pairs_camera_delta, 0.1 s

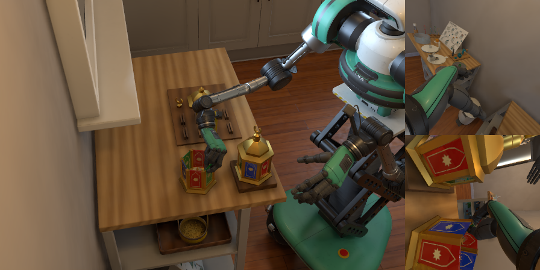R 23 115 1601, -33 93 19, 76 38 -53, 0, tips 14 38 124, 24 50 126, 6 53 126, -10 43 55, -22 42 51. L 247 104 1192, -79 29 54, 25 -65 71, 96, tips 15 12 123, 21 -106 124, 4 -106 125, -13 -107 122, -28 -104 102. Base. Camera 1298, -1 -72 -70

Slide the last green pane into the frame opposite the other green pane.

R: position x=+0 y=+1 z=+3 rotation rx=+0.3 ry=+0.1 rz=-0.2 thumb thumb_x=+2 thumb_y=+4 thumb_z=-1 middle middle_x=+0 middle_y=-2 middle_z=-1 ring ring_x=+0 ring_y=-1 ring_z=+0 little little_x=+0 little_y=+0 little_z=+0 | L: position x=-1 y=+0 z=+0 | base forward=+0 left=+0 turn_left=+0.0
